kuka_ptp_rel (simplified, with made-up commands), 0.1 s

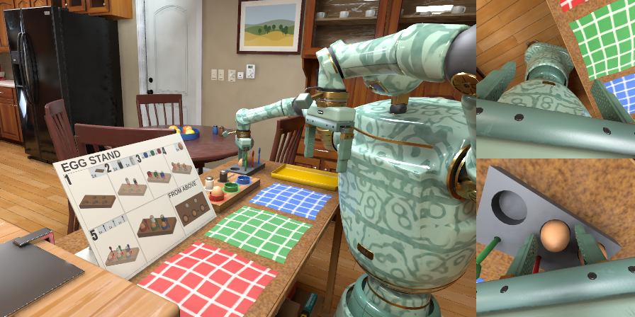R joints 74 111 -85 71 134 -85 -13, 223 -752 824, -1 0 -100, -10 -99 0, 54. L joints 148 16 -92 112 164 -103 125, 348 13 1064, 0 0 -100, 0 -100 0, 110. Torso joints 193. Base. Camera 788 571 1252, -37 -89 -28, -93 37 4

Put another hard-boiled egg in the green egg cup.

R: PTP_REL {A1 -0.04, A2 -0.09, A3 0.12, A4 -0.15, A5 0.03, A6 -0.15, A7 0.02}
R: GRIP(51.4)
